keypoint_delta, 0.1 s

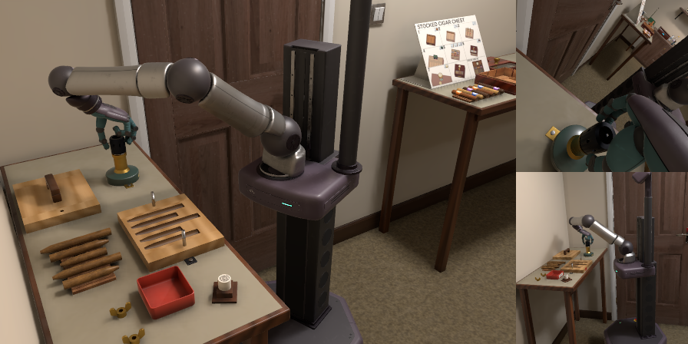R -410 555 1245, -1 100 2, 80 0 60, 49, tips 15 15 124, 24 79 125, 7 79 125, -10 40 66, -22 39 60. Base. Camera 674, 0 47 88, 100 1 0

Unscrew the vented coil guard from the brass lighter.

R500501502494499496506500495t500500500i500500500m500500500r500500499l501500500 B500500500
